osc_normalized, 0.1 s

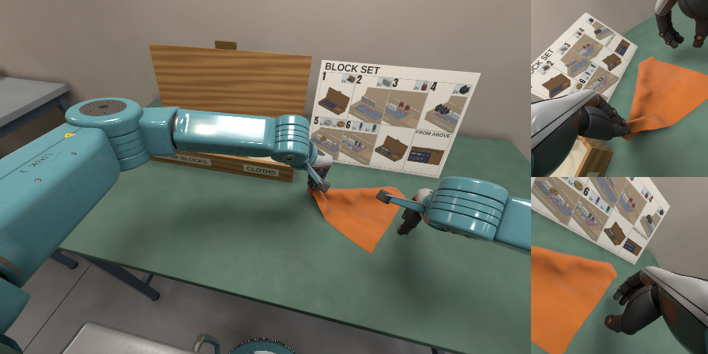R 453 -248 66, 0 0 -100, 86 -51 0, 31, tips 15 24 124, 21 70 125, 4 69 125. L 518 -33 71, -1 1 -100, -84 55 1, 0, tips 12 -49 123, 21 -43 123, 2 -53 127. Base. Head 12 48. Camera 149 16 492, 66 14 -74, 21 -98 0

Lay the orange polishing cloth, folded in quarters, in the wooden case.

[-0.035, 0.077, -0.027, -0.001, 0.006, -0.023, 0.36, 0.000, 0.000, 0.000, 0.000, 0.000, 0.000, 0.000, 0.000, 0.000, 0.003, 0.008, 0.008, -0.008, -0.008, -0.042, 1.00, 0.000, 0.000, 0.000, 0.000, 0.000, 0.000, 0.000, 0.000, 0.000, 0.000, 0.000, 0.000, 0.000, 0.000]
